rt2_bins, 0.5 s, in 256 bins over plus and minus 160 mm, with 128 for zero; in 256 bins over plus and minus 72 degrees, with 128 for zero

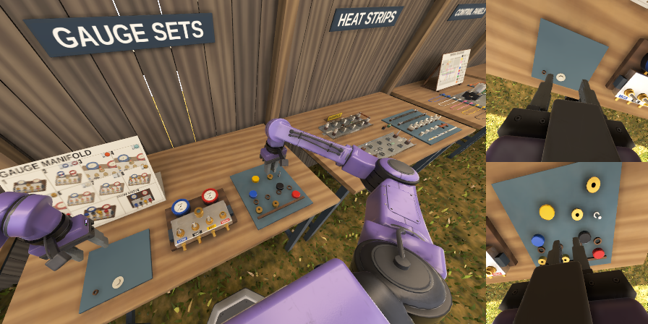R 508 -329 108, 0 1 -100, 3 -100 -1, 22. L 427 305 143, 0 0 -100, 19 -98 0, 50. Base. Camera 124 -32 645, 64 -28 -72, -40 -92 0

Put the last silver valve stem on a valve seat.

0 142 81 99 128 128 128 194 128 128 128 128 128 128 119 128 128 128
